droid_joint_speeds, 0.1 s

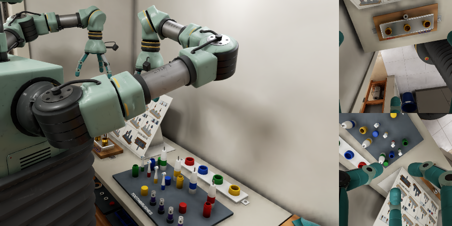R joints 110 32 -82 107 -114 127 123, 435 -125 342, 0 0 -100, 0 100 0, 40, tips 0 -28 147, 24 14 146, -24 14 146. L joints 114 36 -100 71 -116 124 -98, 578 275 336, 0 0 -100, 0 -100 0, 142, tips 0 82 147, 71 -41 147, -71 -41 147. Torso joints 377. Base. Camera -258 -627 593, 81 48 -34, 53 -84 7

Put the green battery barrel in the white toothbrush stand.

[0.00, 0.05, 0.02, 0.05, 0.01, 0.00, 0.01, 0.71, 0.000, 0.000, 0.000, 0.000, 0.000, 0.000, 0.000, 0.000, 0.000, 0.02, 0.00, 0.01, 0.05, 0.00, 0.01, 0.05, 0.00, 0.000, 0.000, 0.000, 0.000, 0.000, 0.000, 0.000, 0.000, 0.000, 0.000, 0.063, 0.076, 0.05]
